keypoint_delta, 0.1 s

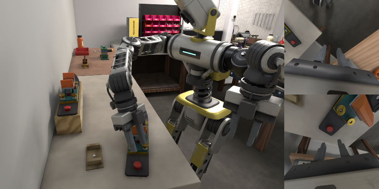R 1 408 493, 29 93 -23, 61 1 79, 38. L 265 299 402, 1 100 1, 75 0 -66, 34. Base. Camera 514, 1 42 91, 100 -3 0

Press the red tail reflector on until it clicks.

R497452511495504510491504512 L500500500 B500500500
